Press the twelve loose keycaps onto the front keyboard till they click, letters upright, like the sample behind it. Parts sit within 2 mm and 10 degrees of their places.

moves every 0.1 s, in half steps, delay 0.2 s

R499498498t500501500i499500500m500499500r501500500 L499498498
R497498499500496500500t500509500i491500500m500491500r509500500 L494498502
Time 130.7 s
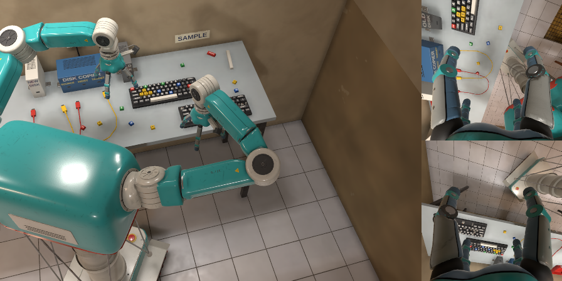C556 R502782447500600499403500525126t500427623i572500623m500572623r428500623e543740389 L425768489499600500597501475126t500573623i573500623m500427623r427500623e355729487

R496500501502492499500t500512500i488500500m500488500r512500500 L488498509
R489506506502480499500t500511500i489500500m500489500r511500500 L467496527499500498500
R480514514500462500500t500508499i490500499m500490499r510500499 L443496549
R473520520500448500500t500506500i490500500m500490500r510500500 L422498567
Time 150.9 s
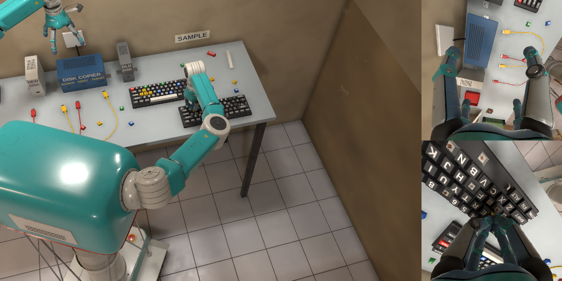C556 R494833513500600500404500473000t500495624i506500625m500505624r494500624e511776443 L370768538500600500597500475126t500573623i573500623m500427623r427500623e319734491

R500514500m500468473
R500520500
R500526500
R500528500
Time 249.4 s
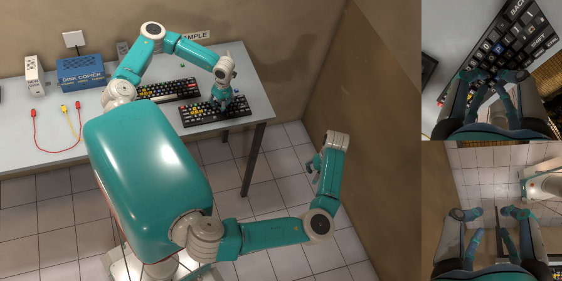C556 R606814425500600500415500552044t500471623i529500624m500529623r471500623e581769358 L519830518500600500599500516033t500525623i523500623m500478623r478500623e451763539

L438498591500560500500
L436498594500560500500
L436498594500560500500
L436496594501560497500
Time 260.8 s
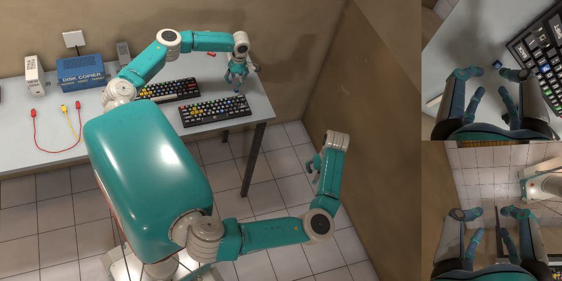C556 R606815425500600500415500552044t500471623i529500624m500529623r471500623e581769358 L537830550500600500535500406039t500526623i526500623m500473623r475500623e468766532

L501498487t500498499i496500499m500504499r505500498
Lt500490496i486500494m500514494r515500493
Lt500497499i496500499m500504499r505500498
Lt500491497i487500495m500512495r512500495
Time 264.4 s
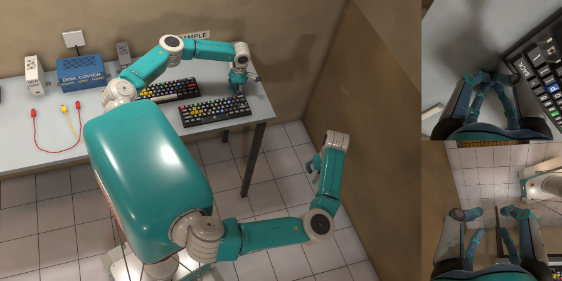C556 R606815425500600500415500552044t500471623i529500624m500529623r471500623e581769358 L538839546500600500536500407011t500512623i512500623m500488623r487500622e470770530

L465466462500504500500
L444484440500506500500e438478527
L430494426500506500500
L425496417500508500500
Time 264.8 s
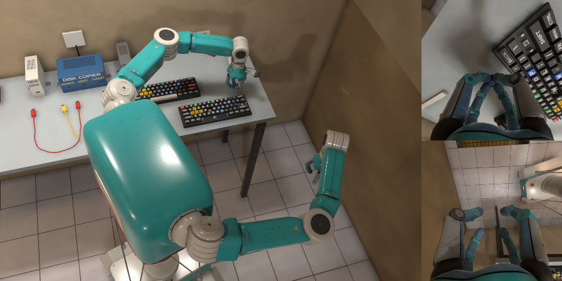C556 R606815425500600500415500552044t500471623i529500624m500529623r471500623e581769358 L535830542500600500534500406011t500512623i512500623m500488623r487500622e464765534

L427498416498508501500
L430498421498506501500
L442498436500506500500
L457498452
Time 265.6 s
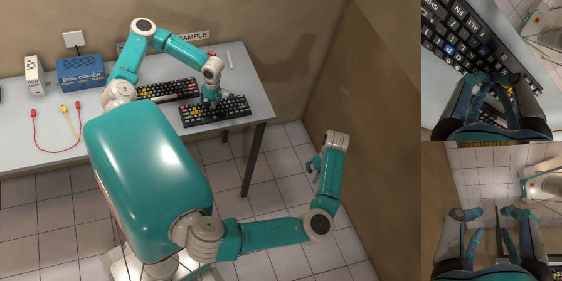C556 R606814425500600500415500552044t500471623i529500624m500529623r471500623e581769358 L510830515500600500527500404011t500512623i512500623m500488623r487500622e444761540

L499508498m499508497
L499504498
hold
hold
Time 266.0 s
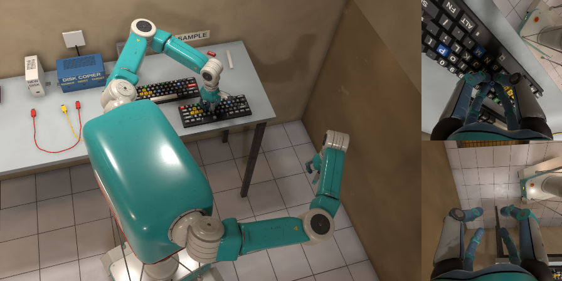C556 R606815425500600500415500552044t500471623i529500624m500529623r471500623e581769358 L509832514500600500526500403011t500512623i512500623m500488623r487500622e444762540

hold
L500502500t500498499i498500499m499504498r502500499
L502506499t500499500i499500500m500501500r501500500
Lt500502500i502500500m500498500r498500500
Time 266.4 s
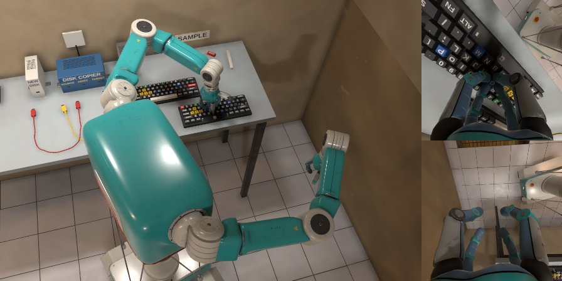C556 R606815425500600500415500552044t500471623i529500624m500529623r471500623e581769358 L509832514500600500526500403011t500513623i512500623m500488623r487500622e444762540

L500500500t500503500i503500500m500497500r497500500
hold
hold
Lt500502500i502500500
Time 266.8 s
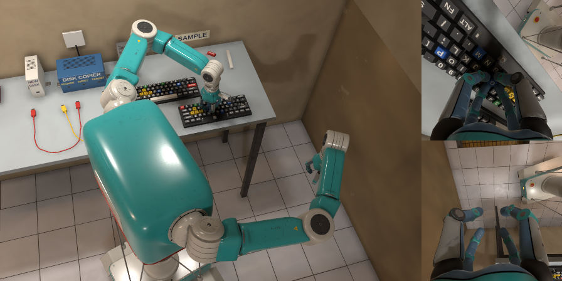C556 R606815425500600500415500552044t500471623i529500624m500529623r471500623e581769358 L510833514500600500526500403014t500514623i513500623m500487623r485500622e444763540

Lm500497500
Li502500500m500497501r498500500
Lm500496501
Lt500501501i500500501
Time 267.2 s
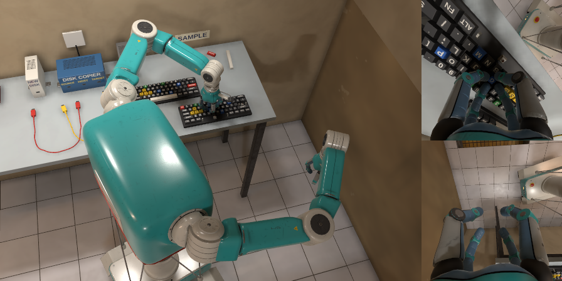C556 R606815425500600500415500552044t500471623i529500624m500529623r471500623e581769358 L510833514500600500526500403016t500516622i515500622m500486622r484500622e444763540

hold
Lm500496502r500500501
Lr502500500
hold
Lt500498500i497500500m500501501r502500500
L497496499t500495500i495500500m500504500r504500500
L496492500m500505500
L497490499t500495500i495500500m500505500r504500501
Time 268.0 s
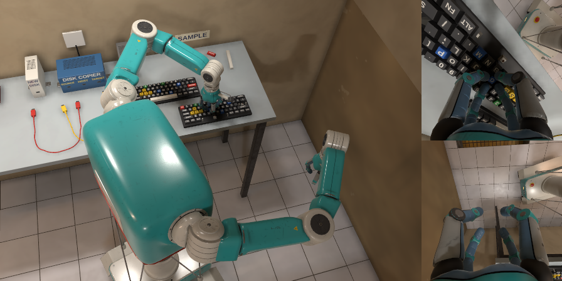C556 R606815425500600500415500552044t500471623i529500624m500529623r471500623e581769358 L510833514500600500526500403017t500515623i514500623m500485623r484500623e444763540

Lt500495500i495500500m500505500r504500500
L499494498t500495500i495500500m500505500r504500500
L497496499t500495500i494500500m500506500r505500500
L497498499t500495500m500506500r505500500
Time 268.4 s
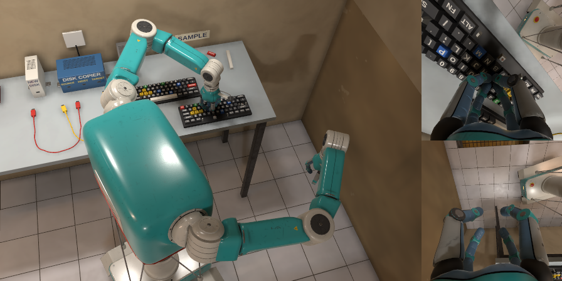C556 R606815425500600500415500552044t500471623i529500624m500529623r471500623e581769358 L509832514500600500526500403005t500509623i508500624m500490623r489500623e444762540

L497502499t500495499i495500499m500506499r505500500
L499508498r506500499
L499514498t500494497i490500495m500509495r507500496
L497520499t500493497m500510495r508500496
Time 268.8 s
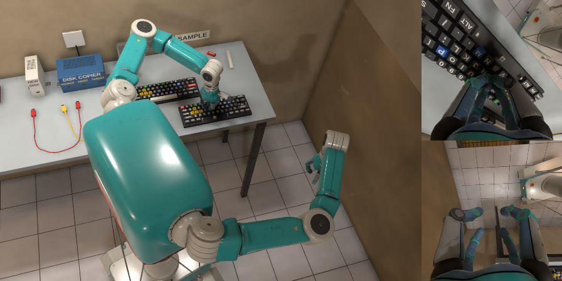C556 R606815425500600500415500552044t500471623i529500624m500529623r471500623e581769358 L509832514500600500526500403001t500507625i507500625m500493625r491500624e444762540

L497522499i489500497
L496526500t500487492i479500489m500519488r517500489
L496528500t500479486i468500479m500530478r527500480
Lt500475481i464500470m500535471r532500474
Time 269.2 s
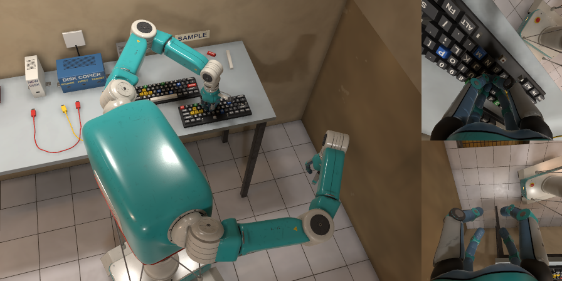C556 R606814425500600500415500552044t500471623i529500624m500529623r471500623e581769358 L510833514501600501526500403000t500506625i506500626m500493625r492500624e444763540

hold
L496530500
Lt500476482
L496526500i465500471m500534471
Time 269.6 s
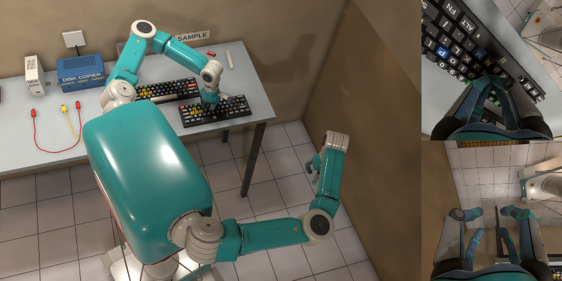C556 R606814425500600500415500552044t500471623i529500624m500529623r471500623e581769358 L510833514501600501526500403000t500506624i505500625m500493625r492500624e444763540

L496510500t500485488i475500481m500525481r522500483
L496488500t500504496i500500494m500501494r500500495
L496462500t500520499i521500498m500481498r482500500
L497444497t500522501i523500499m500478500r478500502
L497454499r481500502
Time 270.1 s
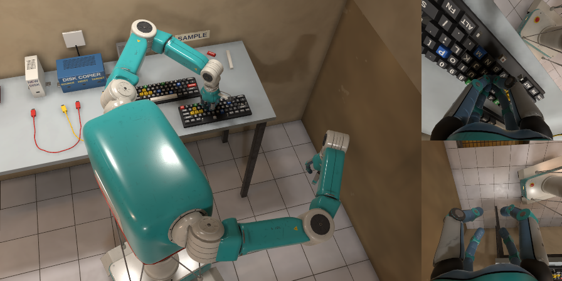C556 R606815425500600500415500552044t500471623i529500624m500529623r471500623e581769358 L509832514500600500526500403000t500507623i505500625m500493623r493500622e444762540

L500476500
L500490500t500502500i505500500
hold
hold
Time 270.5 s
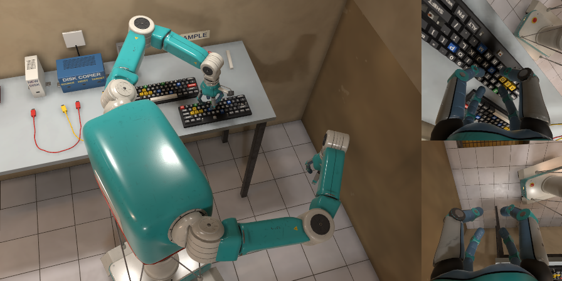C556 R606814425500600500415500552044t500471623i529500624m500529623r471500623e581769358 L509824514500600500526500403041t500528624i526500623m500473623r473500623e443758540

hold
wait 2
B504500500
B515500499
B530500497
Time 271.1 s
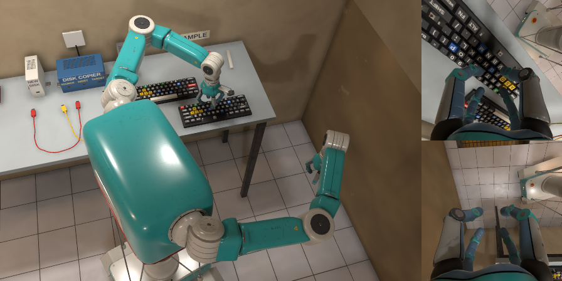C556 R606815425500600500415500552044t500471623i529500624m500529623r471500623e581769358 L509824514500600500526500404043t500528624i528500623m500472623r472500623e443758540

B541500496
B545500494
B541499495
B530499497
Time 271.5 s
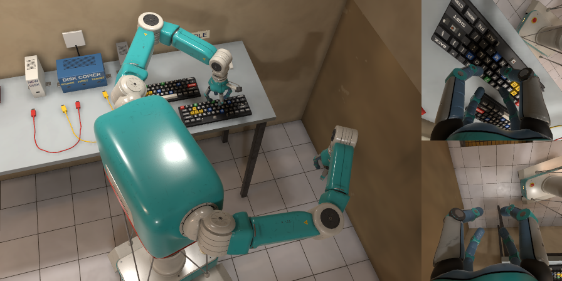C556 R617815431500600500415500553044t500471623i529500624m500529623r471500623e591769364 L520824520500600500526500403043t500528624i528500623m500472623r471500623e454758547

B514499502
hold
hold
hold
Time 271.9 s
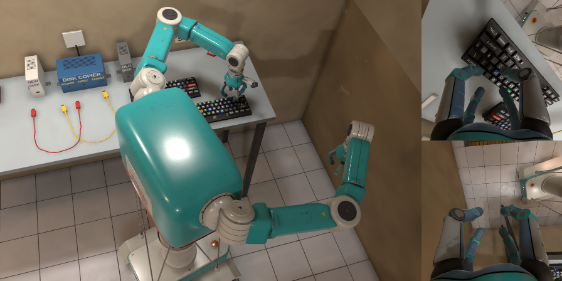C556 R628815436500600500416500554044t500471623i529500624m500529623r471500623e601769368 L533824526500600500525500403043t500528624i528500623m500472623r471500623e466758553

hold
hold
hold
hold
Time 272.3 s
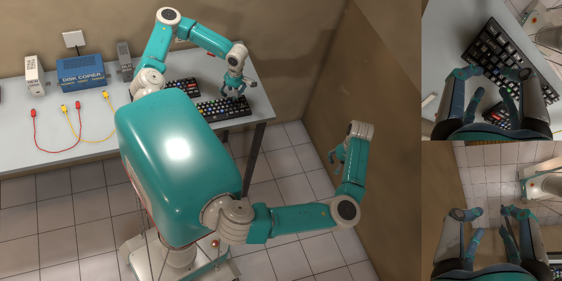C556 R628815436500600500416500554044t500471623i529500624m500529623r471500623e601769369 L532824526500600500525500403043t500528624i528500623m500472623r471500623e466758553

hold
hold
L498498505500494500500t500504500i504500500m500496500r496500501 B500500500
L497498514500484500500t500505500i505500500m500495500r495500501
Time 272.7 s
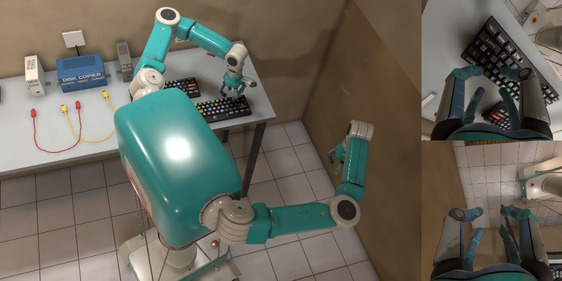C556 R628815436500600500415500553044t500471623i529500624m500529623r471500623e601769369 L532824526500600500525500403043t500528624i528500623m500472623r471500623e466758553

L499500537500464500500r495500500
L500502558500444500500
L499504573500430500500
L499504577500426500500
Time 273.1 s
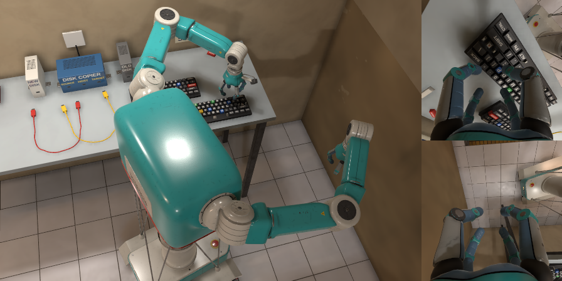C556 R628815436500600500415500553044t500471623i529500624m500529623r471500623e601769369 L532824530500600500538500408051t500533624i532500623m500468624r468500624e465758553

L497504580500422500500
L498504582500420500500
L497504580500422500500
L499504579500424500500
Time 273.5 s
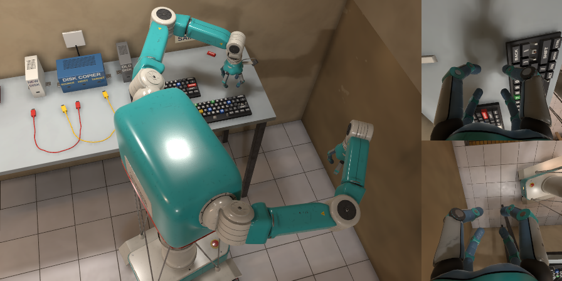C556 R628815436500600500415500553044t500471623i529500624m500529623r471500623e601769369 L532826547500600500581500442053t500533624i533500623m500467624r466500623e461759554

L499504579500422500500
L497506580500422500500
L497506580500422500500
L497504580500422500500
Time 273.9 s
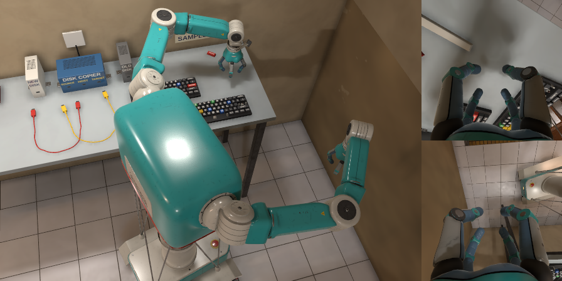C556 R628815436500600500415500553044t500471623i529500624m500529623r471500623e601769369 L532827565500600499600500498053t500533624i533500623m500467624r466500623e462760554

L499504577502424499500
L499504573502430499500
L499502560500442500500
L499500543500456500500
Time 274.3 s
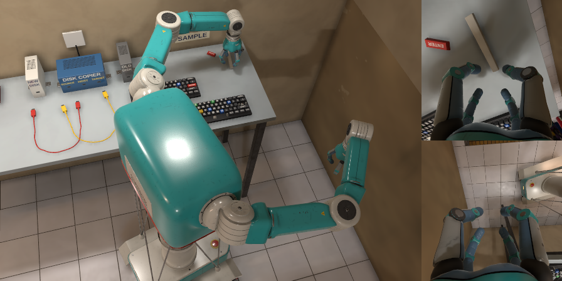C556 R628815436500600500415500553044t500471623i529500624m500529623r471500623e601769369 L532829582500600499584500554053t500533624i533500623m500467624r466500623e467763553

L498498524502474499500
L498498511503488501500
hold
L498498501500500500500
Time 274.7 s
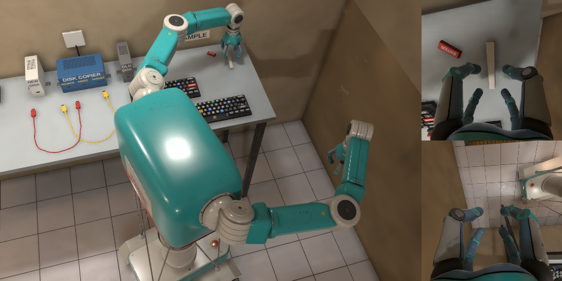C556 R628815436500600500415500553044t500471623i529500624m500529623r471500623e601769369 L532829592500600500561500579053t500533624i533500623m500467624r466500623e473765552

hold
hold
hold
L499518498t500491500i491500500m500509500r508500500
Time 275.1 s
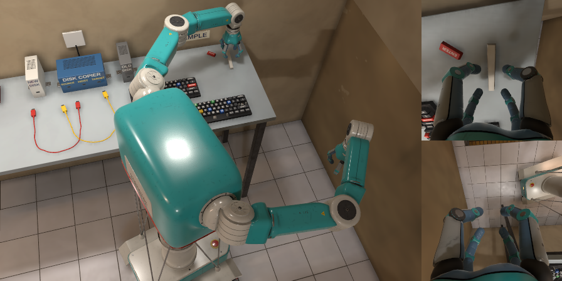C556 R628815436500600500415500553044t500471623i529500624m500529623r471500623e601769369 L532830593500600500560500580053t500533624i533500623m500467624r466500623e474765551

L497538499t500487500i487500500m500513500r512500500
L497546499t500487500i487500500m500513500r512500500
L497538499t500487499i487500499m500514499r512500500
L499526498500502500500t500494499i494500499m500507499r511500500
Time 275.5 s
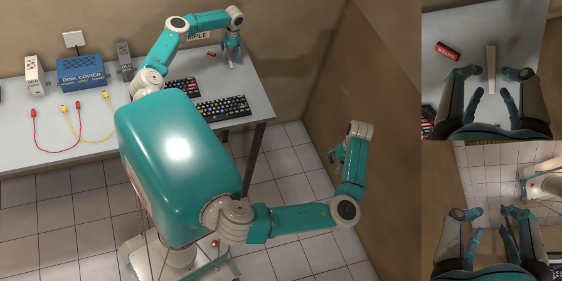C556 R628815436500600500415500553044t500471623i529500624m500529623r471500623e601769369 L532834593500600500560500580040t500526624i527500624m500473624r471500623e475767551

L497510499t500495500i494500500m500506500r505500500
L499504498t500499500i499500500m500501500r501500500
Lt500496498i493500497m500507497r505500497
Lt500494497i492500496m500508496r507500496
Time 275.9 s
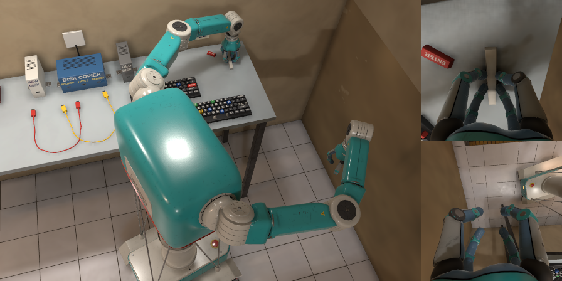C556 R628814436500600500415500553044t500471623i529500624m500529623r471500623e601769369 L532840593500600500561500579021t500517623i519500624m500482624r482500624e476770550

hold
Lt500495498
hold
hold
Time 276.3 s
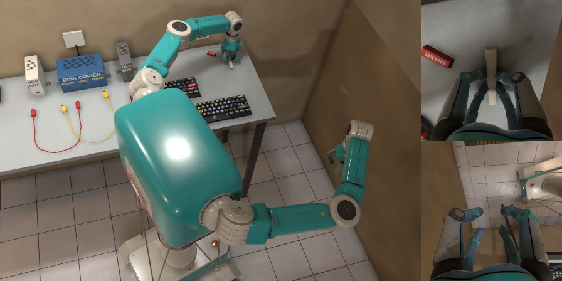C556 R628815436500600500415500553044t500471623i529500624m500529623r471500623e601769369 L532840593500600500561500579020t500516623i518500623m500483623r482500623e476770550

L499482498
L499462496
L497448491499504498500
L493448475500512500500
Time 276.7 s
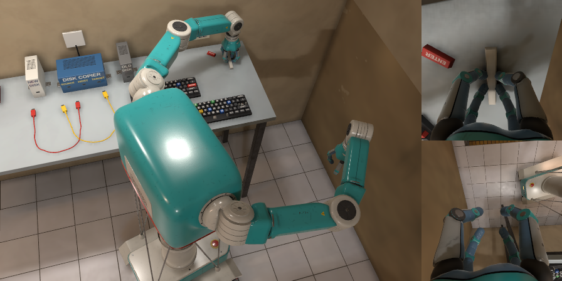C556 R628815436500600500415500553044t500471623i529500624m500529623r471500623e601769369 L532839593500600500561500579020t500516623i518500623m500483623r482500623e476769550

L488466445500526500500
L483484413500540500500e438470512
L476494389500550500500
L477496379500556500500
